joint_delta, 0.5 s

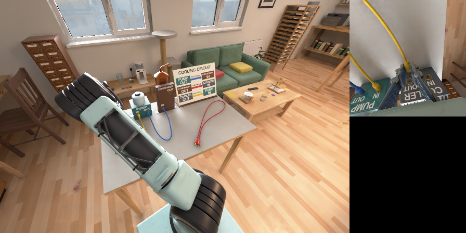R joints -29 54 -29 81 30 35 -1, 682 101 64, 29 -4 -96, 13 99 0, 16. Torso joints 363. Base. Camera -10 92 703, 62 -38 -69, -52 -85 0

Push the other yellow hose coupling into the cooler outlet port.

R530524502446501520502484
